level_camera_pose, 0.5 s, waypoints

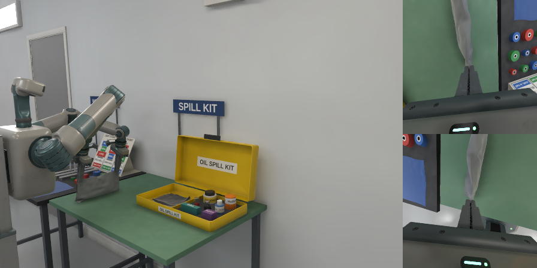R -704 555 1845, -22 96 20, 71 30 -64, 2. L -539 550 2034, -23 95 20, -71 -30 63, 2. Base. Camera 697, 0 16 99, 100 1 0
R324639711478596520571530436002 L365637758477595520429470563002 B500500500

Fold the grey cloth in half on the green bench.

R337652700475594523570534437002 L378651747476595521429468563002 B500499500
